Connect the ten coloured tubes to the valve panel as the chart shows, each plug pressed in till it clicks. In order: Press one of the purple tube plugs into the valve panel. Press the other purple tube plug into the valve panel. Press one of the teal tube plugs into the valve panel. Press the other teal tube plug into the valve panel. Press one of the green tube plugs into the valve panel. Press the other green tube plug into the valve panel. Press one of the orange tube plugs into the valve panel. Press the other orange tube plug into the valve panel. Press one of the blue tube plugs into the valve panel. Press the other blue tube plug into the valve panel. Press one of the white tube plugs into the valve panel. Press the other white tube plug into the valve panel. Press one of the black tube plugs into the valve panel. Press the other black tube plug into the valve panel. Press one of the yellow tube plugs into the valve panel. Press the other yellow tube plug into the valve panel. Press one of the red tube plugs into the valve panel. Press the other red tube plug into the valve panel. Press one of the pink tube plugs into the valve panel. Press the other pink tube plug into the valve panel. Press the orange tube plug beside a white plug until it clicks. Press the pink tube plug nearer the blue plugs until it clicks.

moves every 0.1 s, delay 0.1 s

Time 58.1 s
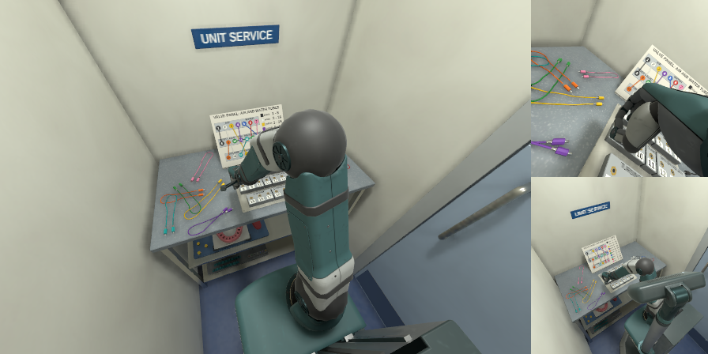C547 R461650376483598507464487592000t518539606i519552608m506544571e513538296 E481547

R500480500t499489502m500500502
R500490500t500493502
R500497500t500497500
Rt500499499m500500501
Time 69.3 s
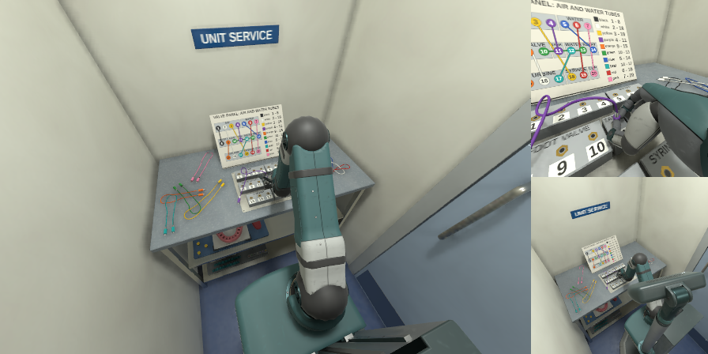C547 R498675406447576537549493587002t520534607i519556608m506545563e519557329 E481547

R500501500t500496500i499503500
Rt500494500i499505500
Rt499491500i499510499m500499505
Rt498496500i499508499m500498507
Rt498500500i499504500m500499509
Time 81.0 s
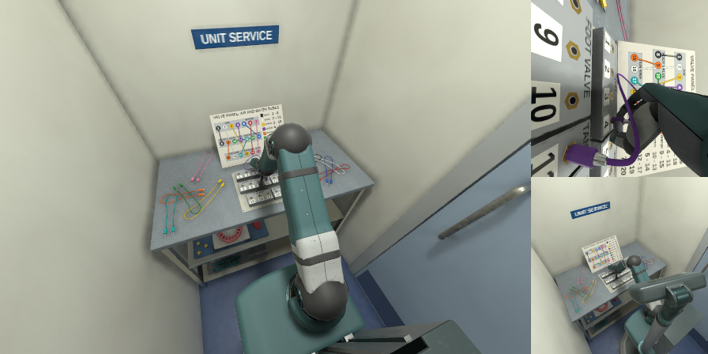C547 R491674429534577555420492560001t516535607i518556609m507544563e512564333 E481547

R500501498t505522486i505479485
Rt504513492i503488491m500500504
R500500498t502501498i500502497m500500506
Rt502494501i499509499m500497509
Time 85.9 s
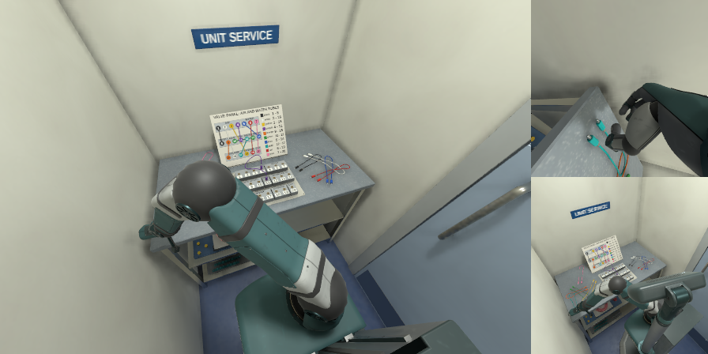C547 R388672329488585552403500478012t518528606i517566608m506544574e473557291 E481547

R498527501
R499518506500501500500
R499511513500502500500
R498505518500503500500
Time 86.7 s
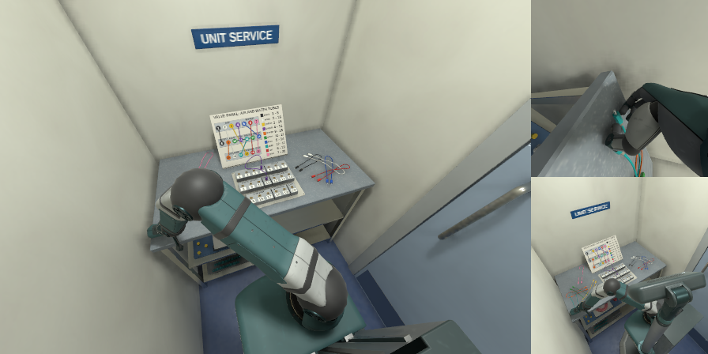C547 R387684337491585552402500482012t518528606i517566608m506544574e466566296 E481547

Rt500505500i501495500
Rt500505500
hold
Ri500495500
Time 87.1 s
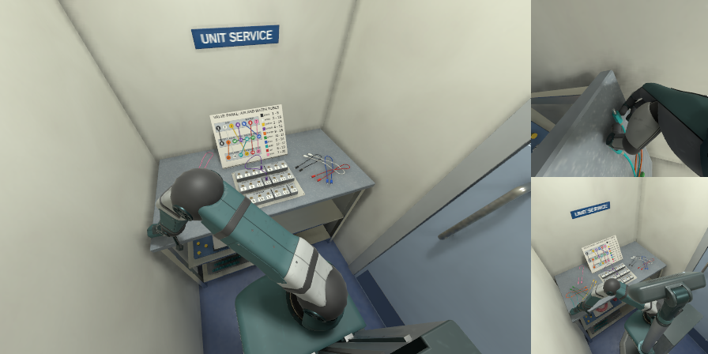C547 R387684337491585552402500482008t517531606i518563608m506544574e466566297 E481547

Ri500495500
Rt500498500i500495500
Rt500496500i500495500
Rt500500499i500499499
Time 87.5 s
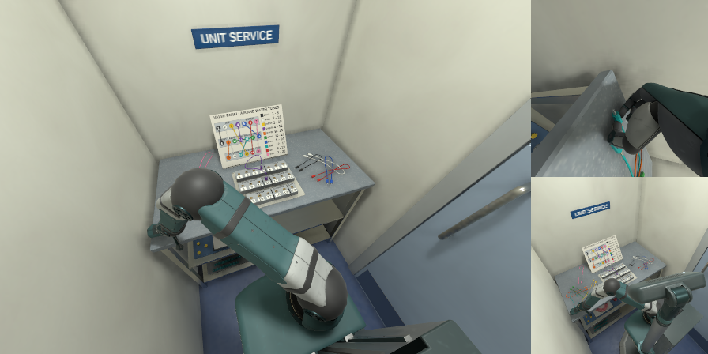C547 R387684337491585552402500482003t517533607i518558608m506544574e466566297 E481547

Rt501504498i501498498m500500498
Rt501508498i501496497m500500497
Rt501504499i501497499
Rt500502500m500500497
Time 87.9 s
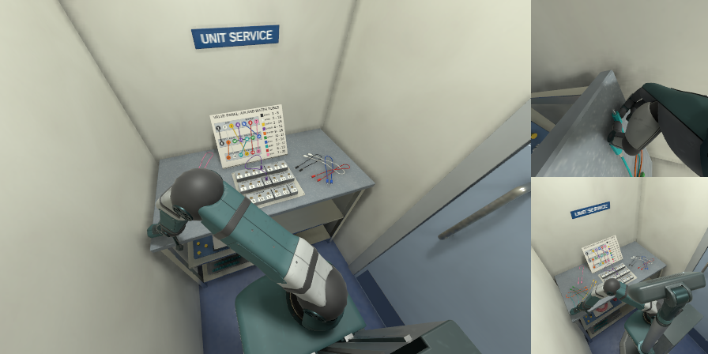C547 R387684337491585552402500482002t518533605i519557607m506544573e466566297 E481547

Ri500497499m500500497
Rm500500497
Rm500500497
hold
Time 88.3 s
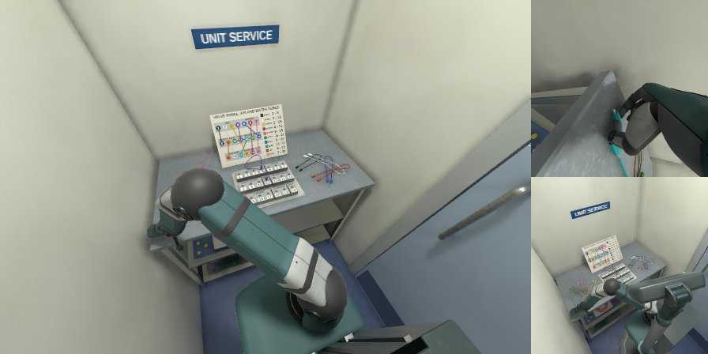C547 R387684337490585552402500482002t518534606i519557608m506544569e466566297 E481547

R500500500496503500500
R499500499489509500500
R498501498482516500500
R498501497478522500500
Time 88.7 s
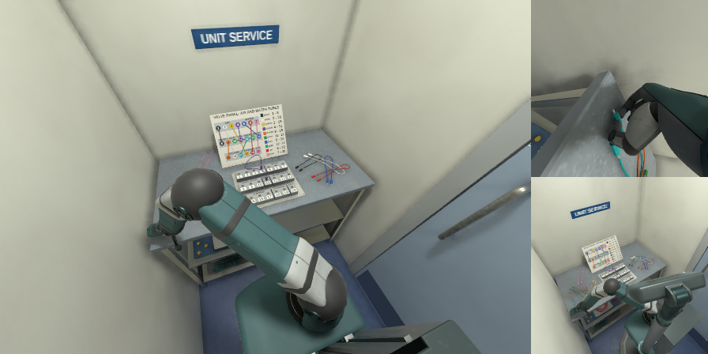C547 R387684336494588547401499487002t518534606i518557608m506544567e467566297 E481547

R498501496476526501500
R499501496476528503500t500501499m500501499
R499501496478529506500
R500500496479530509500i501496498
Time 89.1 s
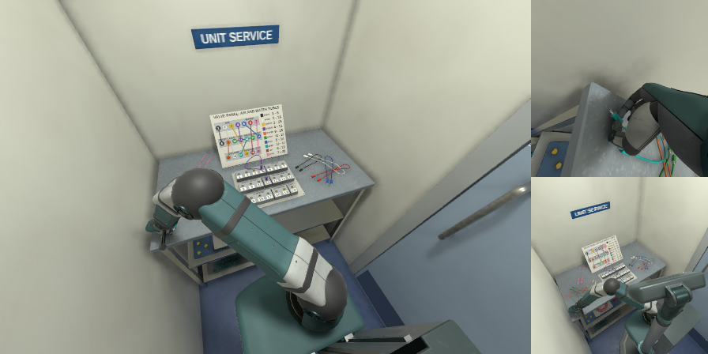C547 R386685334503599516403499523002t517534606i518557608m506544567e466567297 E481547

R500500496480530511500t500502499i501496497m500500498
R500500496481529512500t500503499i501495497
R500501496482528515500m500500497
R500501496483527518500t501504498i501495497
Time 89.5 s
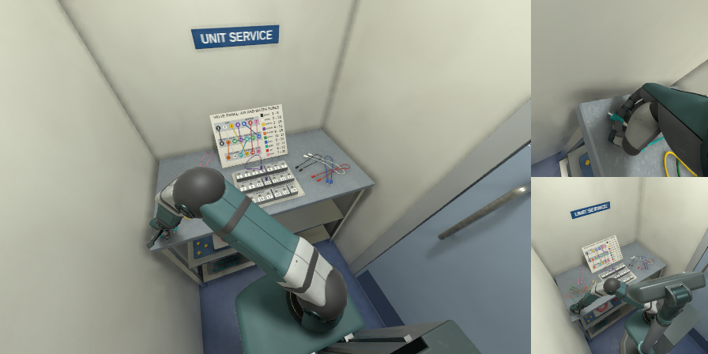C547 R385685331489599487421499562002t517534606i519556607m506545565e467566298 E481547

R500501496485523518500i501494497
R500501496488518515500
R500501497492511510500t501504498
hold
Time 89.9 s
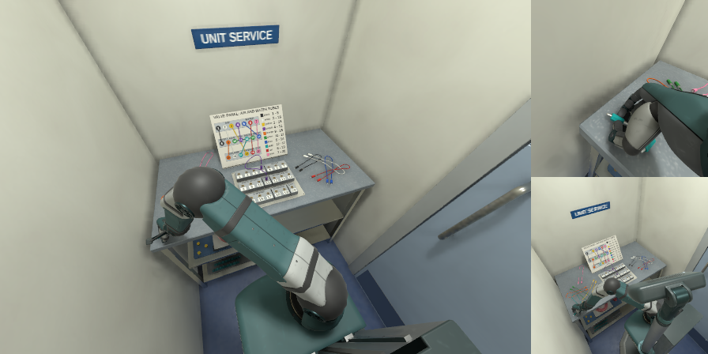C547 R384685329460588475446500584001t517534606i519556607m506545563e467567298 E481547

hold
Rt501502499i501496498
Rt501501499i501497498
R500498500t501503499i501495498
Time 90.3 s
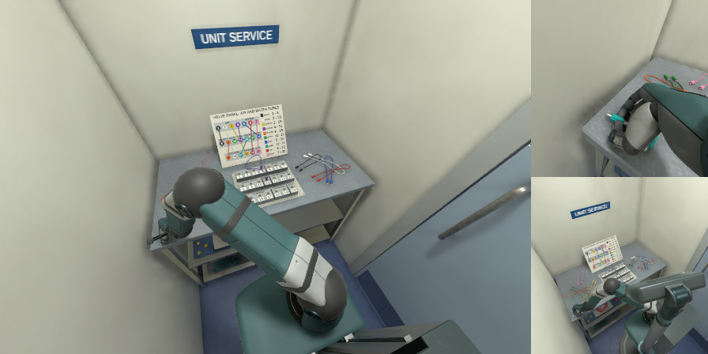C547 R384685328456586474450500587001t517534606i519556607m506545563e467567298 E481547

R500485500t501506497i501493496
R501469500t500503499i500495498
R506451502502499500500
R513443506504498499500
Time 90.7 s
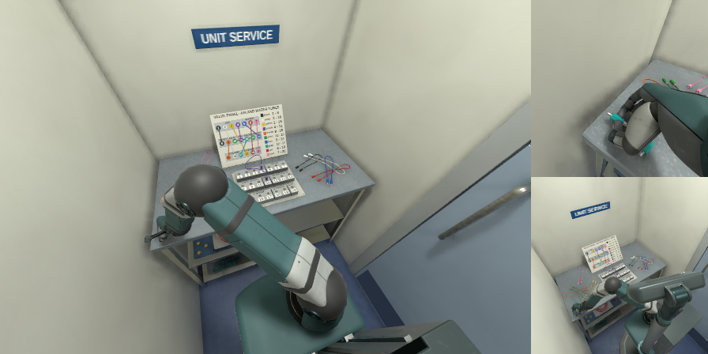C547 R384679328456586474450500586001t517534606i519557607m506545563e470563297 E481547

R527446513508496497500i501495497
R540454519512494495500t501504498i501494497
R548461523515494494500t501506497i501493496
R551465524515493492500i502492495
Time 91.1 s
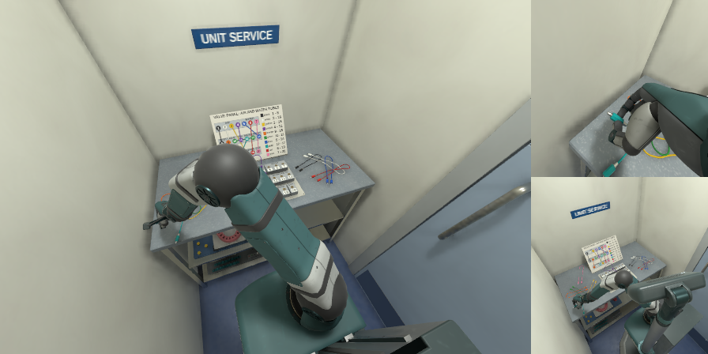C547 R395657333460590482445492583002t517534606i519557608m506545563e485548292 E481547

R551467524515494491500t501508496i502491495
R552467525516494491500i502490494
R552467526516495491500t501509496
R553468526515495490500t501510495i502489494
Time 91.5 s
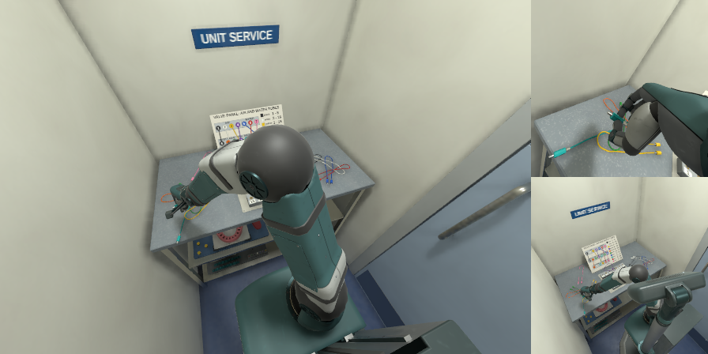C547 R416643344471596500437481575001t517535606i519556607m506545563e503538287 E481547

R554472527515496488500t501510496
R556477528516496487500
R558486529516496486500
R560494530516497485500
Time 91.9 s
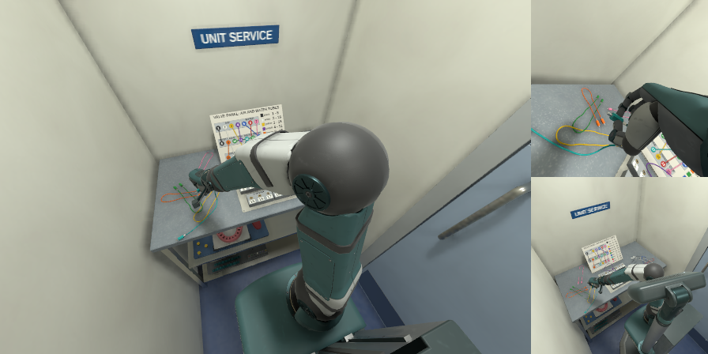C547 R438632355484597520429475566000t517535606i521556608m506545563e518533279 E481547

R561499531515498484500
R561500531514498483500
R562501531514498482500
R563502531513499481500
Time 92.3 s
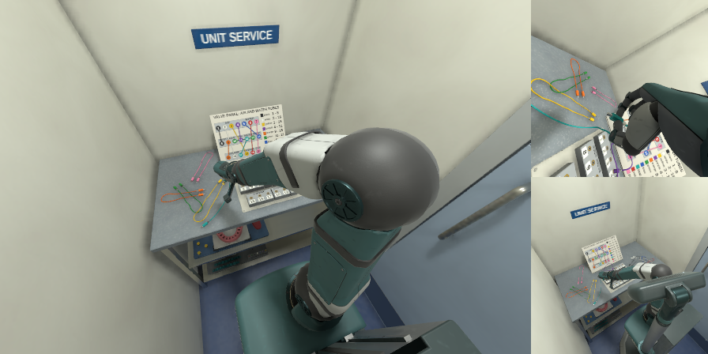C547 R462630367503592540421478558000t517535606i521556608m506545563e524532275 E481547

R563502532512499481500
R562504531512499480500
R558511529510499481500
R552521526508500483500
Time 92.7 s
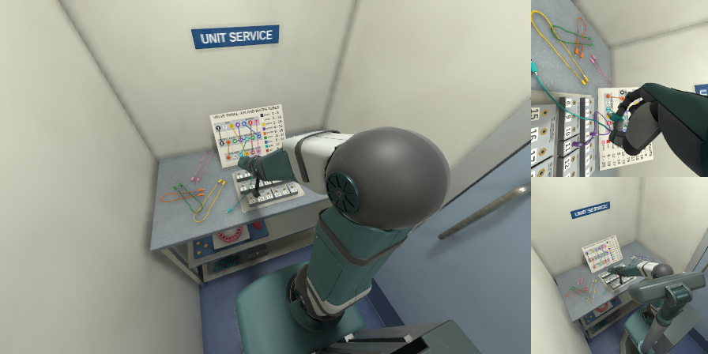C547 R487630380524580555416489553000t517535606i521556608m506545563e526532276 E481547

R536535518505500488500t503510495
R520546510503500494500
R508552504
R503551501t502509496i499490494
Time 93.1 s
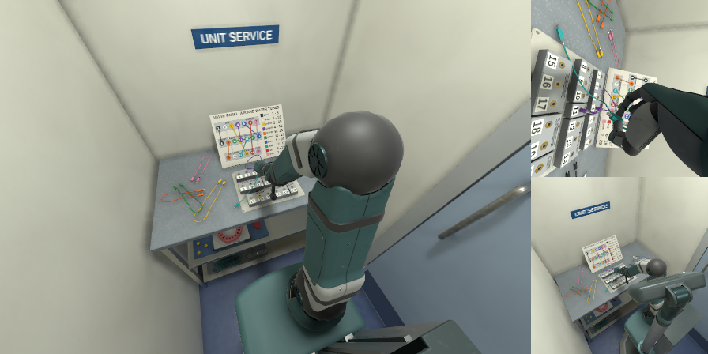C547 R502643387537570561414500552000t518535606i521556608m506545563e523534290 E481547

R502543500t502510496
R501531500t502506498i500492496
R500517500t501505498i501494496
Rt501504498i501495497m500501499
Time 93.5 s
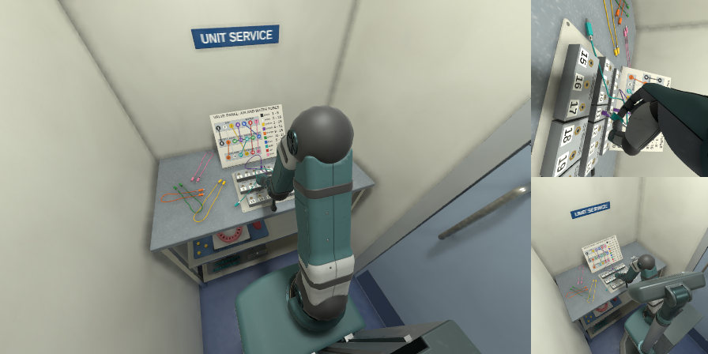C547 R503661387537569562415500552001t518535606i519556608m506545563e519541307 E481547

R500500499
hold
Rt500504498
hold
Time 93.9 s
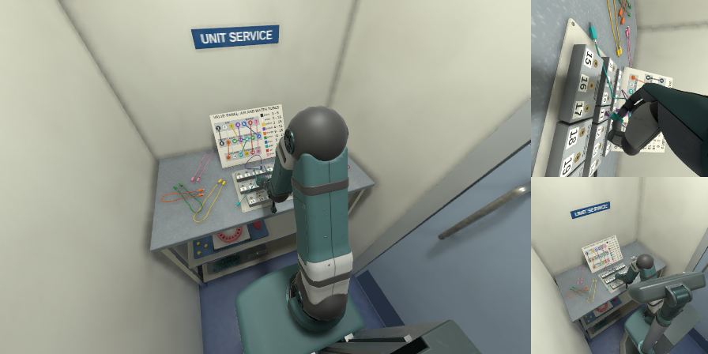C547 R502662387537569562415500552002t519534606i519556608m506546562e518542308 E481547

R500506500504498498500t500504499
R501515500511496496500t500503499i501496498m500499501
R501521500515495495500
R500522500515495494500
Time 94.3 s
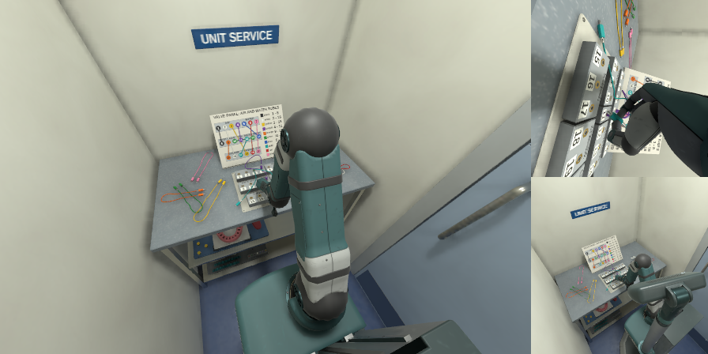C547 R503666388537562569413498549002t519534607i519556608m506545562e517545313 E481547

R500518499511496495500t500505498i501495497
R500513499t500504498i501496498
R501507500t500503498m500500501
R501503500501500500500i500497498m500500502
